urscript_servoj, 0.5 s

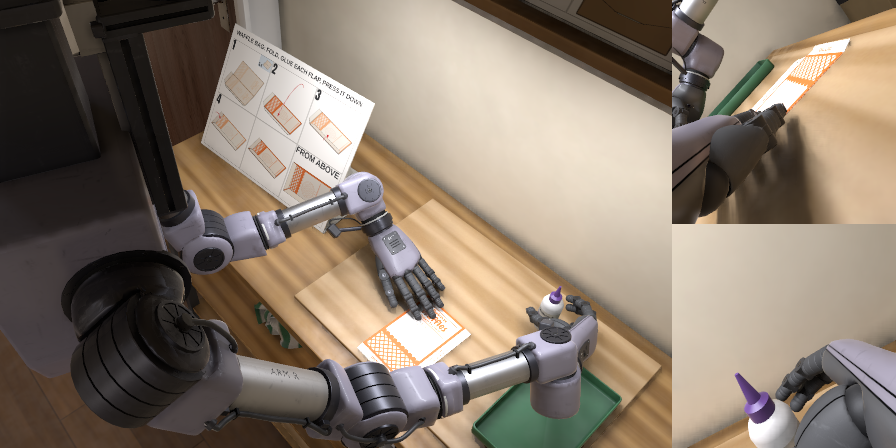R joints 37 2 49 64 -45 0, 705 -108 64, 13 88 -46, 99 -15 0, 62, tips 15 8 125, 24 85 126, 5 85 125, -11 40 65, -27 38 59. L joints 13 -6 86 41 -84 -82, 493 84 -23, 15 -18 -97, -14 97 -20, 30, tips 56 -103 74, 30 -143 97, 5 -153 102, -20 -145 98, -44 -120 88. Torso joints 478. Base. Camera 100 -573 1033, 24 62 -75, 93 -37 0
servoj([0.6528, 0.0327, 0.8582, 1.1129, -0.7880, 0.0083]) # right
rq_move(90) # right
set_thumb([0.015, 0.008, 0.125]) # right
set_index([0.024, 0.085, 0.126]) # right
set_middle([0.005, 0.085, 0.125]) # right
set_ring([-0.011, 0.040, 0.065]) # right
set_little([-0.027, 0.038, 0.059]) # right
servoj([0.2219, -0.1088, 1.5047, 0.7114, -1.4629, -1.4297]) # left
rq_move(176) # left
set_thumb([0.056, -0.103, 0.074]) # left
set_index([0.030, -0.143, 0.097]) # left
set_middle([0.005, -0.153, 0.102]) # left
set_ring([-0.020, -0.145, 0.098]) # left
set_little([-0.044, -0.120, 0.088]) # left
set_torso([0.478])
set_base([0.000, 0.000, 0.0000])

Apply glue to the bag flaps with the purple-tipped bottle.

servoj([0.6057, 0.0996, 1.0073, 1.0995, -0.8673, 0.1098]) # right
rq_move(72) # right
set_thumb([0.015, 0.005, 0.125]) # right
set_index([0.024, 0.088, 0.126]) # right
set_middle([0.005, 0.090, 0.125]) # right
set_ring([-0.012, 0.040, 0.066]) # right
set_little([-0.027, 0.037, 0.060]) # right
servoj([0.2203, -0.1217, 1.4983, 0.6633, -1.4652, -1.4306]) # left
rq_move(217) # left
set_index([0.029, -0.136, 0.104]) # left
set_middle([0.004, -0.147, 0.108]) # left
set_ring([-0.020, -0.144, 0.097]) # left
set_little([-0.045, -0.122, 0.086]) # left
set_base([0.000, 0.000, 0.0001])
